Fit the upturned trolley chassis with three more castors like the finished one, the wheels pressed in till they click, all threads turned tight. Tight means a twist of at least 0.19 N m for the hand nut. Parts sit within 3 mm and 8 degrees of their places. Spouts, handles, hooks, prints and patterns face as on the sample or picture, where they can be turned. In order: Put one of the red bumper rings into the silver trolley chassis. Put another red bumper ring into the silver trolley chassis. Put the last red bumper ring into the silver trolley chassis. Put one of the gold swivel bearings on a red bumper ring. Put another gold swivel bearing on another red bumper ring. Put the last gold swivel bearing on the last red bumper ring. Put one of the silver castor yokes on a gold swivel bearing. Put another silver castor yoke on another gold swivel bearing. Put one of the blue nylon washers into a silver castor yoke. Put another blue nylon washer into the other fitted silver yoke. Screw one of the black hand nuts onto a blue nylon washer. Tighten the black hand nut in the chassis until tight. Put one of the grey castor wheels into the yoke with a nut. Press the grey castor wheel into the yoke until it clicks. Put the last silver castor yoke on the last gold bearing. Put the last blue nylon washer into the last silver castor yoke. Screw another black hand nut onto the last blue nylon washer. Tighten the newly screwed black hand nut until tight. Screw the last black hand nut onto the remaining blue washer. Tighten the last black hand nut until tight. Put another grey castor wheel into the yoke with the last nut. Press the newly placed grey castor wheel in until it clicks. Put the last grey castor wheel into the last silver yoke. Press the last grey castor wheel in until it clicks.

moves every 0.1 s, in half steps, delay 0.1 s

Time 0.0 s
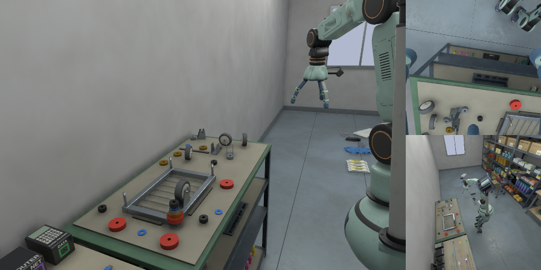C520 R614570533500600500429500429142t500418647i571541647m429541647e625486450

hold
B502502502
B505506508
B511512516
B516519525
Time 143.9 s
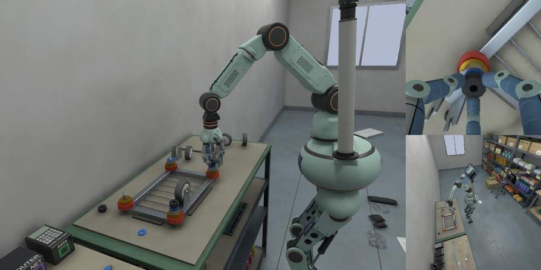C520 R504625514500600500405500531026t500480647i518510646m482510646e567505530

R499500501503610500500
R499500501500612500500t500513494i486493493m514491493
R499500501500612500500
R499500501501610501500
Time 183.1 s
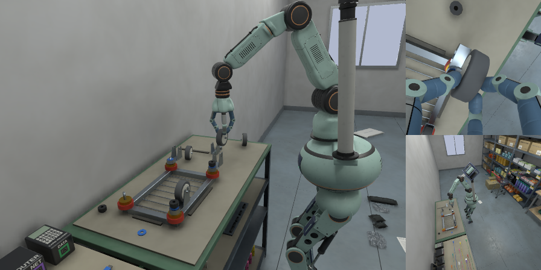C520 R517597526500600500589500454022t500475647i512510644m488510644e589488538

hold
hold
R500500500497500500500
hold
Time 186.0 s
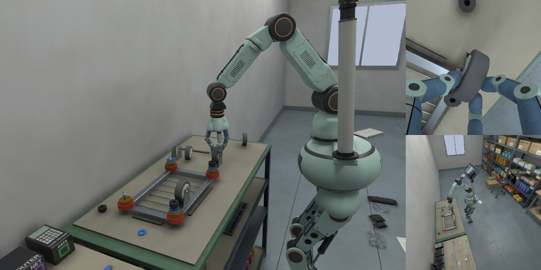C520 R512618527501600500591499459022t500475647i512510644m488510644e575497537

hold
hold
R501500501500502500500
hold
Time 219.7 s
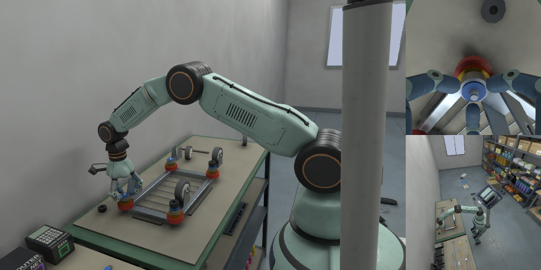C520 R423633463500600500528500596037t500473632i524512632m477512632e491529428

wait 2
Rt500501500
R500498500
R500490500
R500478500
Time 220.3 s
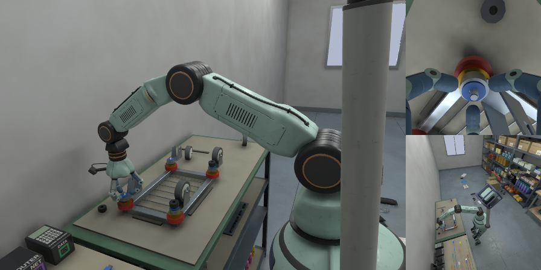C520 R423633463500600500528500596040t500472633i524514633m476513632e491529428

R500462500
R500446500
R500444500
R500456500
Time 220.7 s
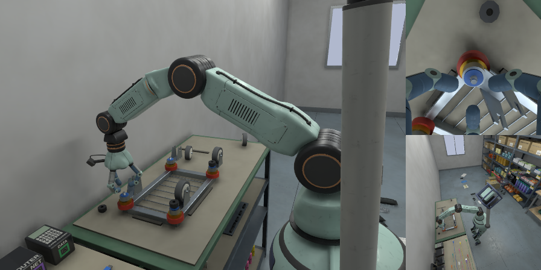C520 R423623463500600500528500596040t500472633i524514633m476513632e493525427

R500472500
hold
hold
hold
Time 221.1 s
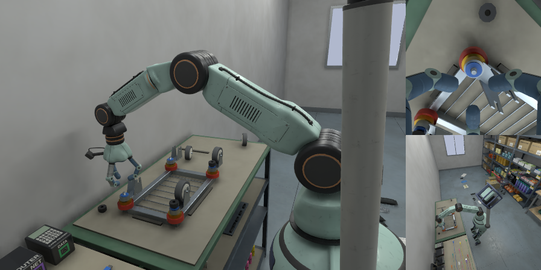C520 R423618463500600500528500596040t500472633i524514633m476513632e495522427

Rt500498502i502501502m498502502
Rt500487510i512507510m488507510
Rt500470515i529517515m471517516
Rt500456512i538522512m462522512
Rt500462504i533519504m467519504
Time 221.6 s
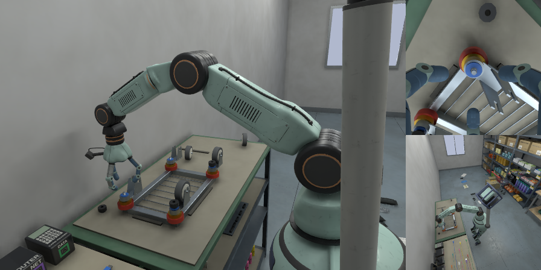C520 R423618463500600500528500596084t500451646i544525646m456525647e494522427

Rt500475498i520512498m480512498
hold
Rt500496499
hold
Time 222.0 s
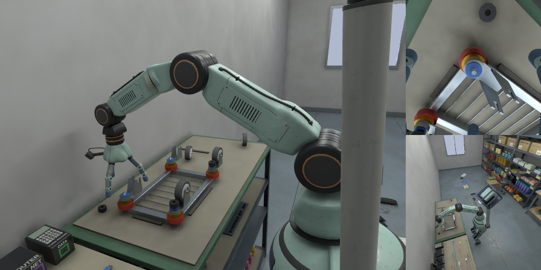C520 R423618463500600500528500596142t500418647i570540647m430540647e494522427

R494496500500492500500t500513500i490494500m510494500
R485488498500480500500
R473482498500466500500t500511500i491494500m510494500
R463480499500452500500t500507499i491495499m509495499
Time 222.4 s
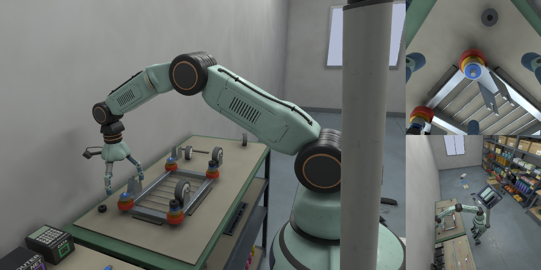C520 R421616463500600500518500598125t500430647i561535647m439535647e494523427

R458488498500442500500t500505500i491495500m509495500
R456500497500440500500t500505500i490495500m510494500
R453516497500438500500t500506500i490494500m510494500
R455534495500440500500t500507500i490494500m510494500
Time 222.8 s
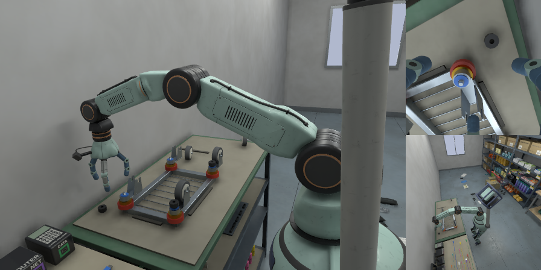C520 R412615462500600500476500597104t500437647i550529647m450529647e489531427

R456556497500440500500t500508500i490494500m510494500
R459574497499444501500t500508500i490494500m510494500
R466574499500454503500t500509500i490494500m510494500
R475558499503466506500t500509500i489494500m511494500
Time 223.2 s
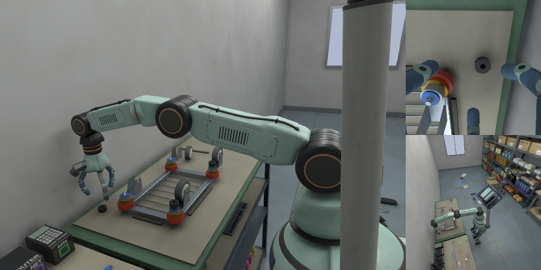C520 R403628462501600500437500578079t500447647i538522647m462522647e482552427

R483536499503478506500t500510500i489494500m510494500
Rt500512500i495497500m505497500
Rt500512500i496498500m504498500
R500498500500500500500t500512500
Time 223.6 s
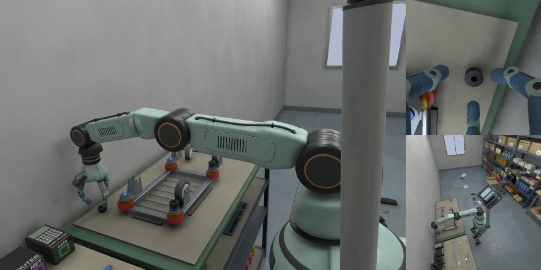C520 R400634462498600501427498569054t500460647i528516647m472516647e481561427

R500500500t500504499i491495498m509495498
Rt500504500i499499500m501500500
hold
B501498500
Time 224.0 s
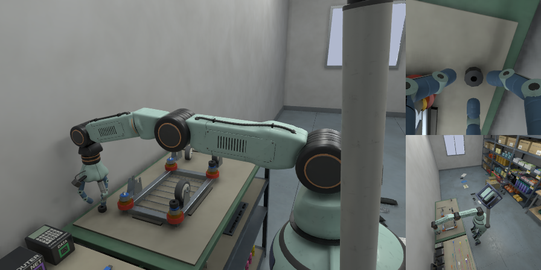C520 R400634462498600501427498569042t500468646i524514646m476514646e481561427

Rm498501500 B502495500
B503493500
B502494500
hold
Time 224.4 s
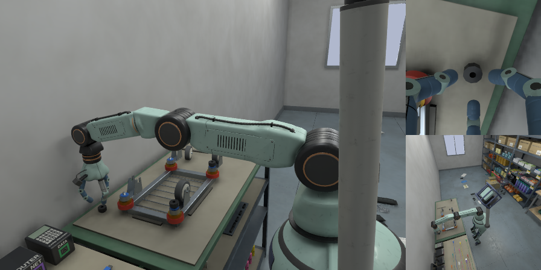C520 R400634464498600501427498569045t500470647i526515647m474515646e481561429

hold
hold
hold
hold
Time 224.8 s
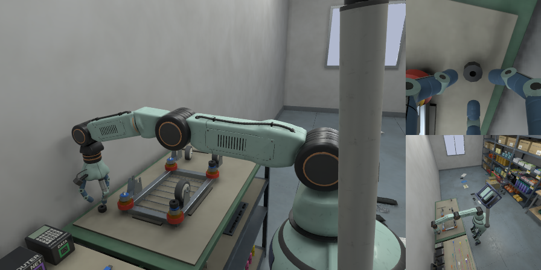C520 R400634464498600501427498569045t500470647i526515647m474516646e481561430

R500512500
R501522499
R500532500
R500534500500500503500
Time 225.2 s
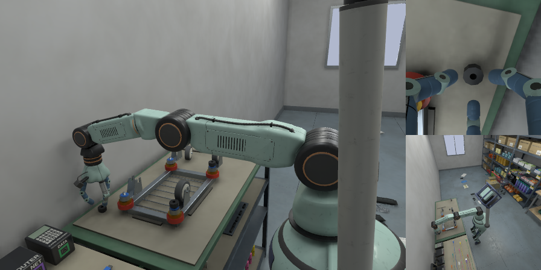C520 R400637464498600501427498569045t500470647i526515647m474516646e481562430

R500530500
R500520500
R500518500
R499510499
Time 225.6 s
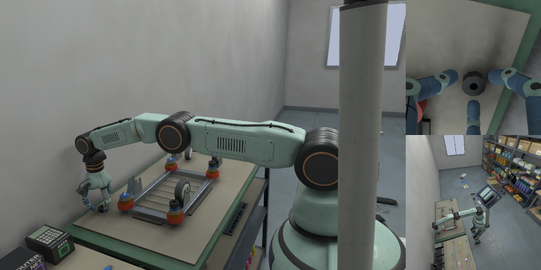C520 R400643464497600501427497569045t500470647i526515647m474516646e481564430

hold
R500502500
hold
hold
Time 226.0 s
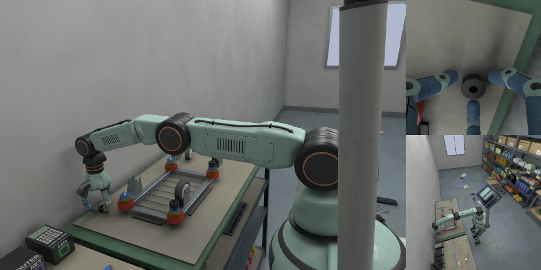C520 R400644464497600501427497569045t500470647i526515647m474516646e480565430

Rt500505500i495497500m504497500
hold
Rt500505500i495497500
Rt500501500i499500500
Rt500504499i495497498m505497499
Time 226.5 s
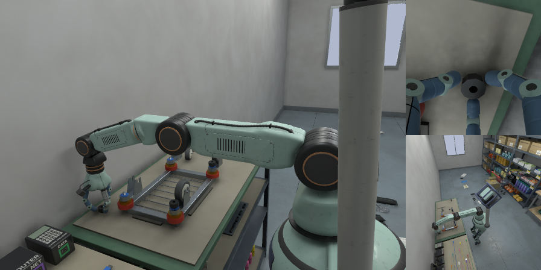C520 R400644464497600501427497569035t500475647i521512647m477513646e480565430

Rt500502500i499499500m503499500
R501500499t500503499i496497499m503498499
R507500496499500496500t500506498i492496497m506496497
R513498493499500493500t500508497i489494495m510494496
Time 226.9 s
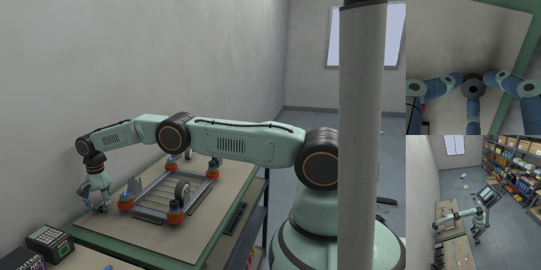C520 R400644464497600501427497569030t500477646i519511646m480512646e480564430

R510500496499500496500m509495496
R506498497
Rt500506498i492496497m508496497
Rt500505498m507497497
